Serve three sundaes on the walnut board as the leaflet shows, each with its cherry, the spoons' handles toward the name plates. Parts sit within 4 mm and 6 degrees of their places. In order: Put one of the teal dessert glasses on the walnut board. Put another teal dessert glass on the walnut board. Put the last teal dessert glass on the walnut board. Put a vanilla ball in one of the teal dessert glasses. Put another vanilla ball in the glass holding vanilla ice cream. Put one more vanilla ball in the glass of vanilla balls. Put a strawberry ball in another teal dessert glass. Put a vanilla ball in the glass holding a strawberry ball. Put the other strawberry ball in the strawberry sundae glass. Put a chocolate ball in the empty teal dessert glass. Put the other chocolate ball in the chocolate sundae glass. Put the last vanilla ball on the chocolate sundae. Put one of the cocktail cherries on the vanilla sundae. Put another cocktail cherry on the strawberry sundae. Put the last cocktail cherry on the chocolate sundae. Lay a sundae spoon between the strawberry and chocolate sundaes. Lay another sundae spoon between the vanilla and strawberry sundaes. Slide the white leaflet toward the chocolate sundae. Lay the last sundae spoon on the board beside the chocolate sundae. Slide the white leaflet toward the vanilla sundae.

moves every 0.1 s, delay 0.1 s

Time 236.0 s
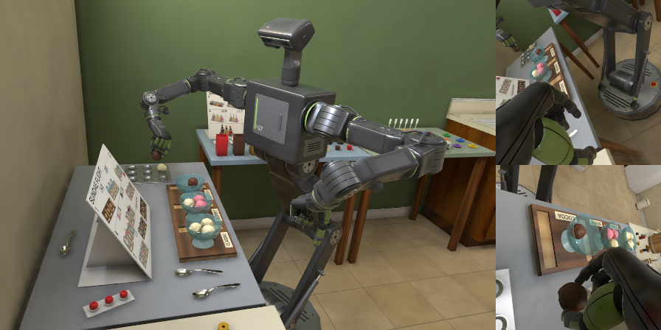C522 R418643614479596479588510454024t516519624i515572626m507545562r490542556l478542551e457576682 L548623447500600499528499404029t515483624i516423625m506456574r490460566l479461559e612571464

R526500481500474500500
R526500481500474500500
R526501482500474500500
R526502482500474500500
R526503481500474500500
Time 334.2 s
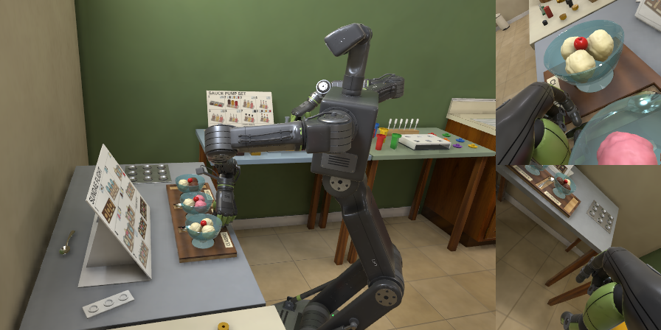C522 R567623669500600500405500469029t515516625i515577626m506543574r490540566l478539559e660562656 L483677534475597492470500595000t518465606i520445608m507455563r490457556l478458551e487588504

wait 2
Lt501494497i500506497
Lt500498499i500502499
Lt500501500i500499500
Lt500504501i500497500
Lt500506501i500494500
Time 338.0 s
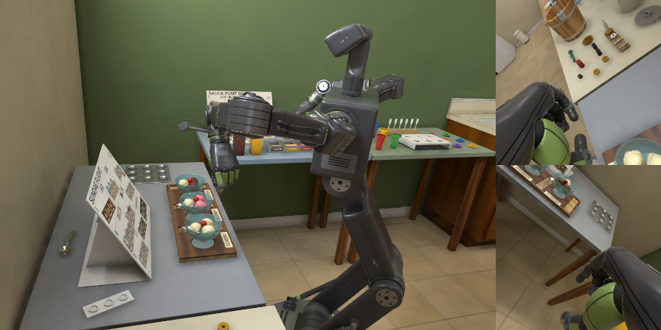C522 R567623669499600500405499469029t515516625i515577626m506543574r490540566l478539559e660563656 L486622497500600500470500595010t517471606i518435608m506457574r490460566l479461559e504555455

B516527486
B524538480
B528544477
B528545477
B525541479
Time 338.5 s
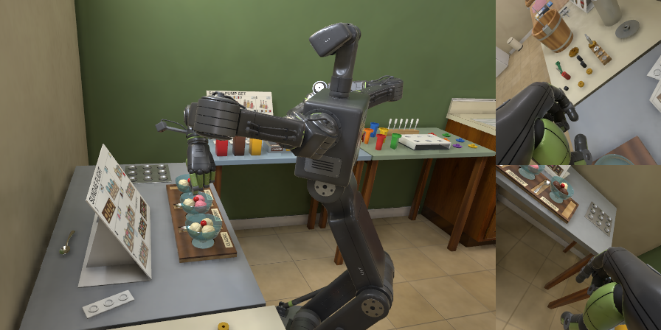C522 R559622657500600500403500475029t515516625i515577626m506543574r490540566l478539559e652563641 L467622490500600500476500597010t517471606i518435608m506457574r490460566l479461559e486556448

B519531484
B510517491
hold
hold
hold
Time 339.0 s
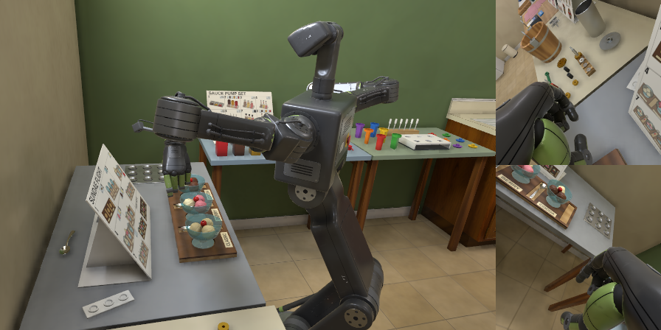C522 R553623650500600500402500479029t515516625i515577626m506543574r490540566l478539559e644563627 L455622487500600500480500598010t517471606i518435608m506457574r490460566l479461559e468555444

hold
hold
L497501497
hold
hold
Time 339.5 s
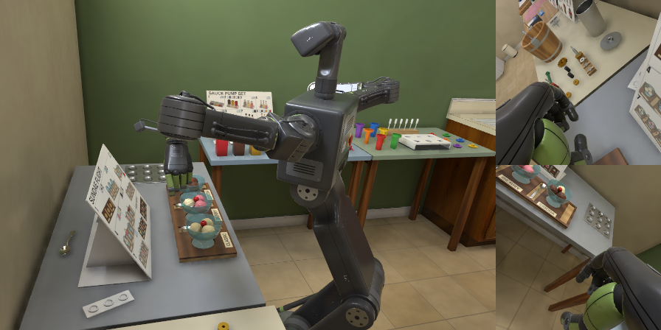C522 R553623650500600500402500479029t515516625i515577626m506543574r490540566l478539559e644563628 L455622487500600500480500598010t517471606i518435608m506457574r490460566l479461559e469555444

hold
hold
Lt501501501i500499502m500500501
Lt501507509i499491511m500499512r500501505l500501501
Lt501522517i498477517m499490532r499498527l502503513
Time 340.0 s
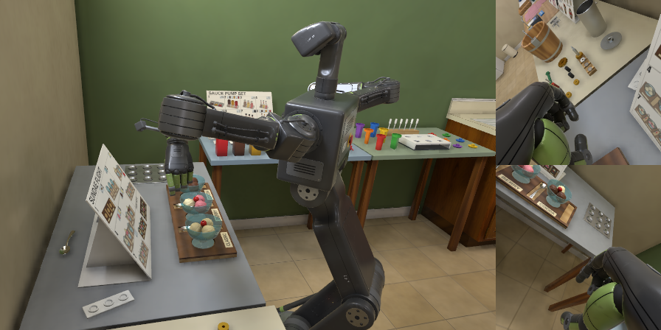C522 R554623651499600500402499479029t515516625i515577626m506543574r490540566l478539559e644563628 L455622487500600500480500598011t518471607i517434609m506457575r490460566l479461559e469555444

Lt500531516i501466513m498462546r497473550l499491538
Lt498531508i504473505m498441537r496439548l493459547
Lt498520501m499449517r499441527l491438529
Lt498510498i503494499m500472502r500466505l495447504
Lm500490499r501485498l499472493
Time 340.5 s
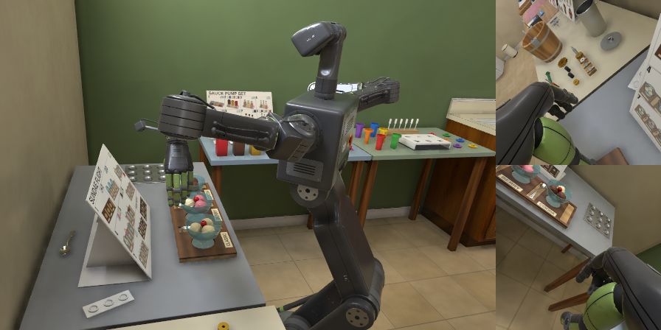C522 R554623650499600500402499479029t515516625i515577626m506543574r490540566l478539559e644563628 L455622487500600500480500598096t516509624i520397625m504399626r487403623l472413609e469555444

Lr500492499l500489495
Lm500499500r500494499
hold
L495496499501503501500t499484501i500512501m500512500r500511500l501509504
L487490499503509503500r500512500
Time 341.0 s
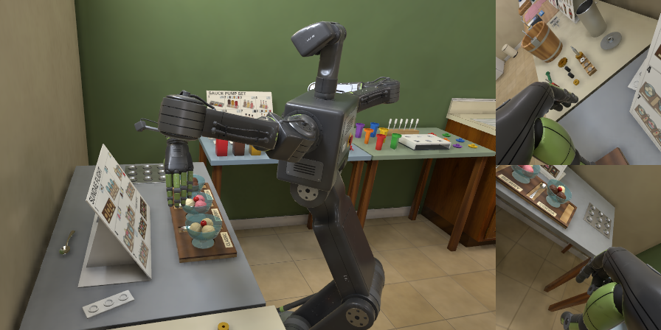C522 R554623650499600500402499479029t515516625i515577626m506543574r490540566l478539559e644563628 L455622487500600500480500598096t516511623i521396625m504394625r487394622l472396602e469555444

L478484499505516504500t500486501i500511500m500512500r500511500l501510505
L471481498507520505500t500489500i500509499m500512500r500511500l500513502
L467479498508523505500t500487500i500510500m500512500r500512500l499512501
L465479497509523505500t500488500i500511500m500512500r500511500l500512500
L463479497509523504500t500501500i500503500m500504500r500507500l500501500
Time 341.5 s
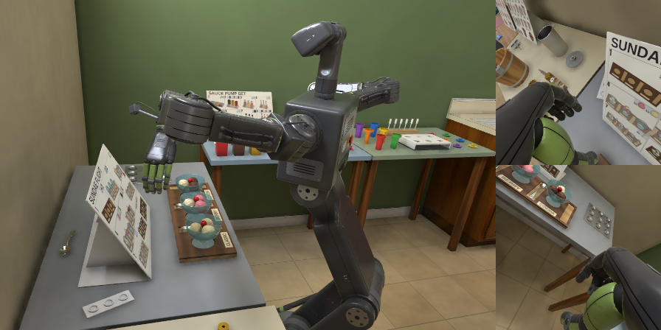C522 R554623650499600500402499479029t515516625i515577626m506543574r490540566l478539559e644563628 L441612487494599512514489598056t515487625i521416626m504416625r488415622l473418609e473555438

L463480496510524503500t500497500i500502500r500506500l500501500
L462482494510524503500i500505500m500505500l500502500
L461485492510524502500t500497500i500505500m500505500r500504500l500503500e512504486
L459488491511524501500t500497500i500504500m500505500r500503500e508506490
L458492489511524499500t500495499i500502499m500501499e504507494
